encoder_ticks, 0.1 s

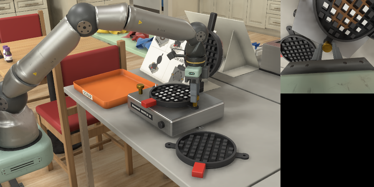R joints 43 43 25 68 -18 72 -144, 589 -310 113, 0 0 -100, 81 58 0, 28. Torso joints 368. Camera -157 -1135 607, 49 78 -40, 83 -55 -4
2542,2540,2335,2824,1846,2871,405,28,368

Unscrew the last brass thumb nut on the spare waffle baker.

2542,2539,2333,2824,1847,2871,410,39,368
